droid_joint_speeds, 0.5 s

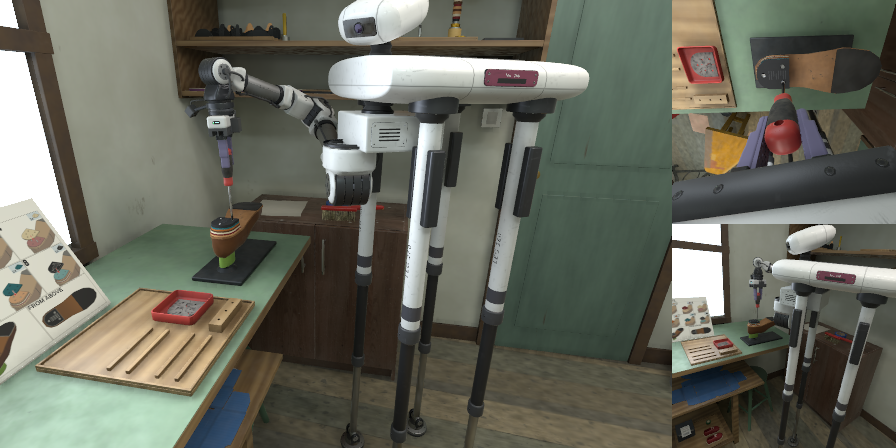R joints 97 111 -58 118 -53 107 50, 527 -169 325, -4 1 -100, -29 -96 0, 31. Torso joints 655. Base. Camera 567 874 521, -30 -89 -35, -95 31 2

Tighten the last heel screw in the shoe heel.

[0.03, 0.05, -0.03, 0.01, 0.01, -0.06, 0.24, 0.80, 0.000, 0.000, 0.000, 0.000]
